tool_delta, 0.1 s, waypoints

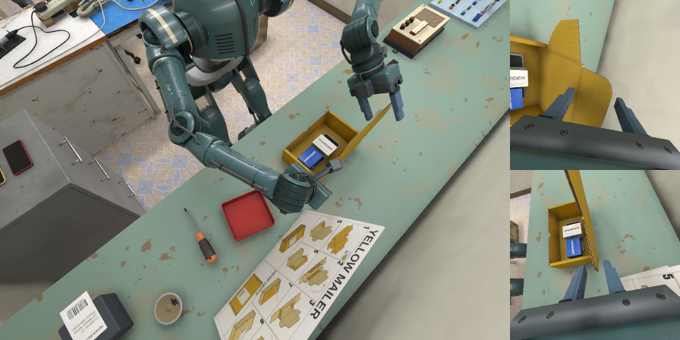R 153 597 228, 43 79 43, 69 1 -73, 32. L 328 513 378, 48 71 -52, 49 -71 -51, 74. Base. Camera 1576, -1 92 40, 100 2 0

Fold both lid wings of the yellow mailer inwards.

R500500520500500500500 L500499500500499501500 B499500501
